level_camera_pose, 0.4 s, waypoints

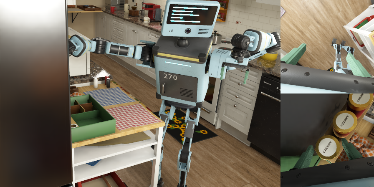R -501 606 1696, -55 82 14, 25 0 97, 76. L 532 523 1512, 0 100 0, -93 0 37, 110. Base. Camera 848, 2 39 92, 100 -6 0
R375652674445582514525500597076 L633631628500600500407500537110 B500500500

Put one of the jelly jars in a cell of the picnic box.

R375652674445582514525500597052
